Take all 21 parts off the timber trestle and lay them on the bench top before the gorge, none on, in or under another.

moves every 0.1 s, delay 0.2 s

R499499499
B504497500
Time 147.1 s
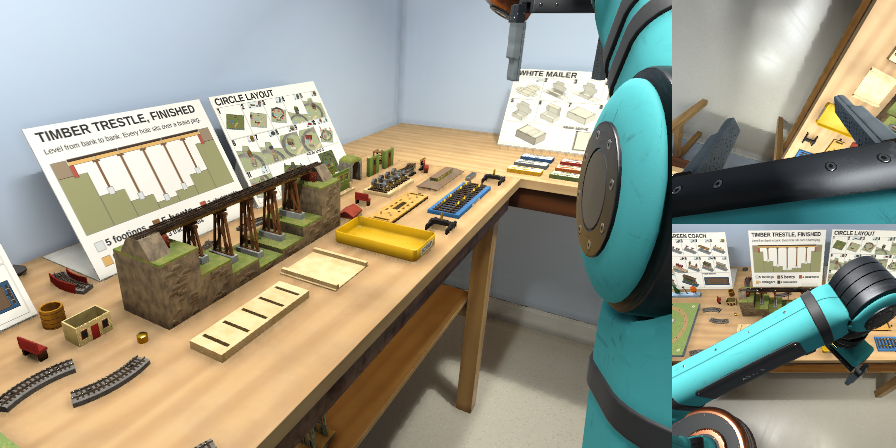C522 R575518429500600500400500493110

B514489500
B526479500
B535471501
B539468501
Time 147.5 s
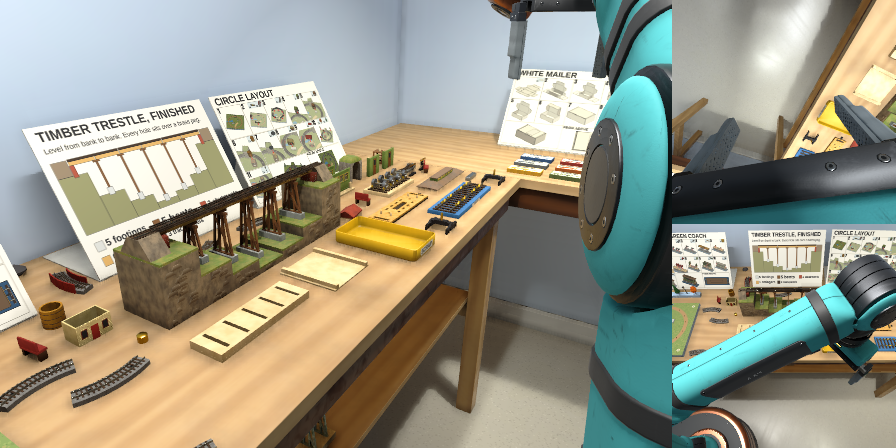C522 R576518430500600500400500493110

B536471501
B527478500
B514488500
hold
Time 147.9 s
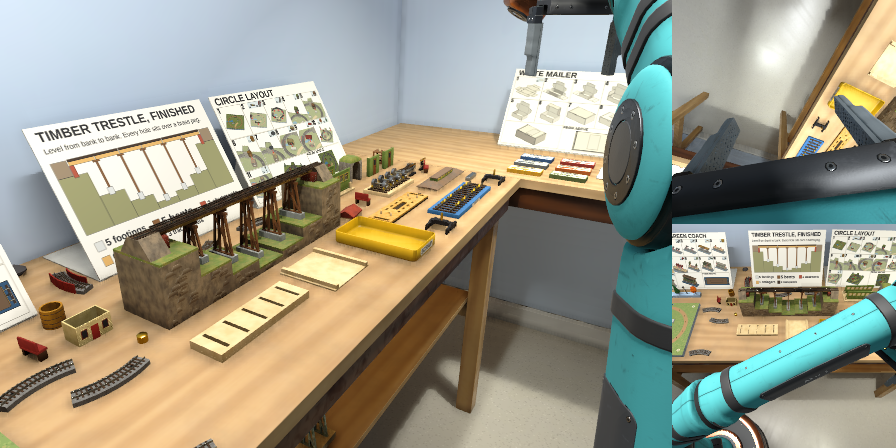C522 R588519448500600500400500492110

hold
hold
hold
hold
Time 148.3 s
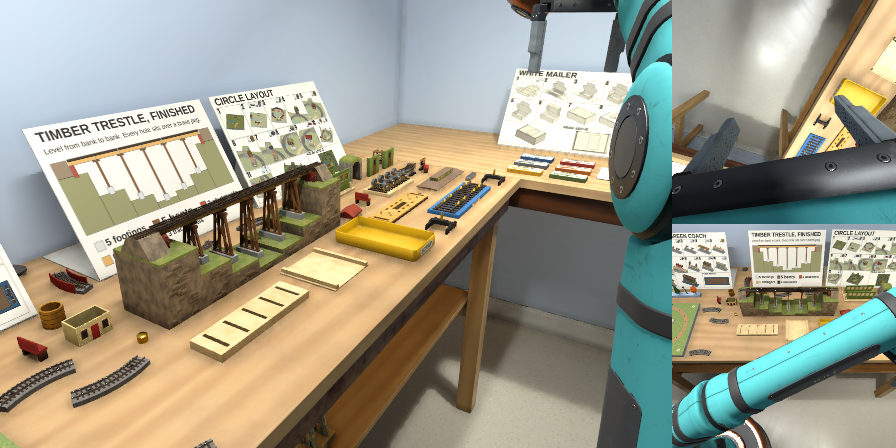C522 R590518450500600500400500492110

hold
R491500500500501500500
R481501502500503500485
R463504506500505500500
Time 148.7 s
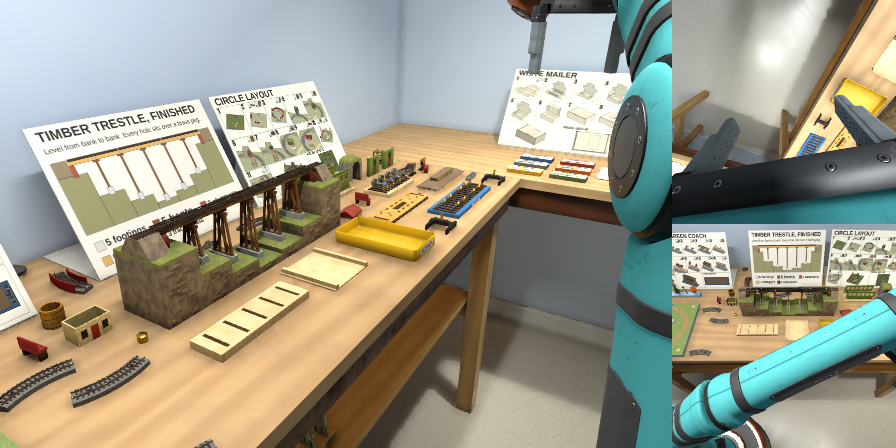C522 R590518451500600500400500493110

R449505508500507500478
R439506510500508500500
R436506511501508500485
R435507511501508500500
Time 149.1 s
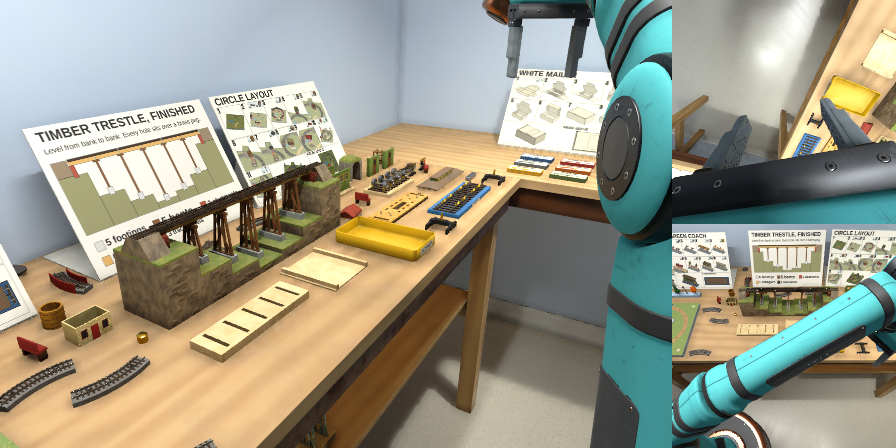C522 R577520453500600499400500499080

R434508511500509500485
R434508511500509500500
R435508511500509501485
R436508511500509501500
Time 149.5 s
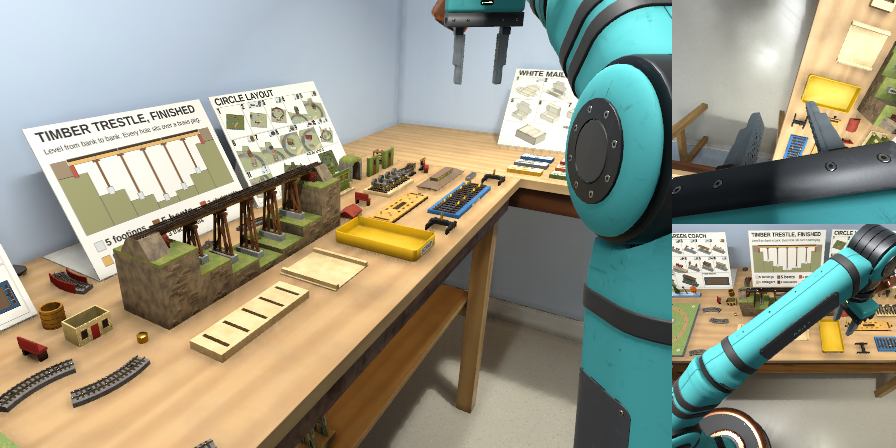C522 R553523458501600500401501510050

R436509511500509501500
R435510511501508501500
R436511511501508501500
R436512511500509501500
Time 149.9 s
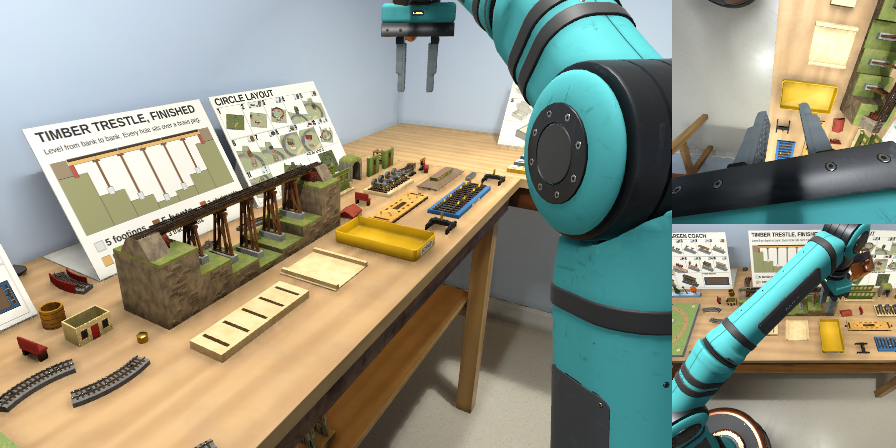C522 R529527462501600500402501522035

R437513511500509500500
R437515512500509500500
R438515511500508501500
R438517511500508501500
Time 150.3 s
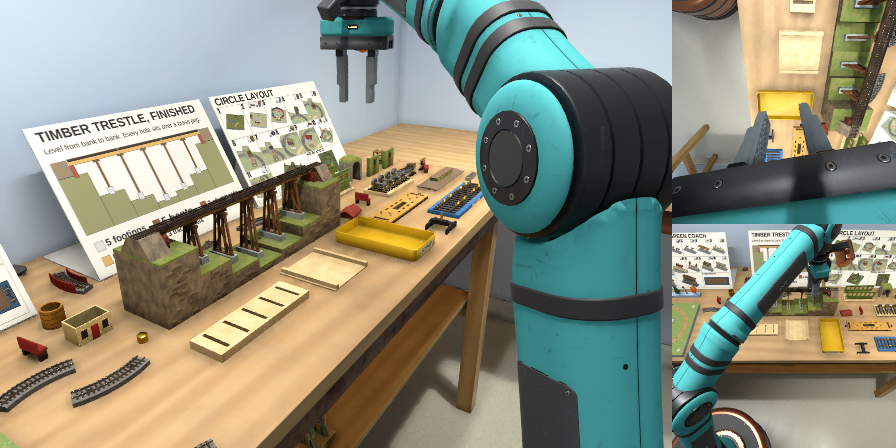C522 R505531466501600500405501532035

R439519510500508501500
R440522510500508501500
R442525510500508501500
R445530510500508501500
